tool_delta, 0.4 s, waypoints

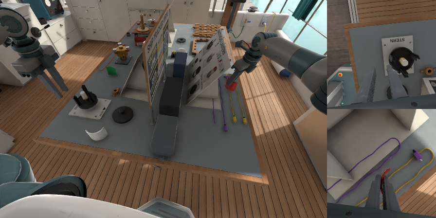R 378 507 632, -12 97 21, 86 0 52, 7. L -422 391 429, 1 100 0, 14 0 99, 29. Base. Camera 579, 0 76 65, 100 0 0

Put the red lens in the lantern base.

R504459348500500500494 L500500500 B500500500
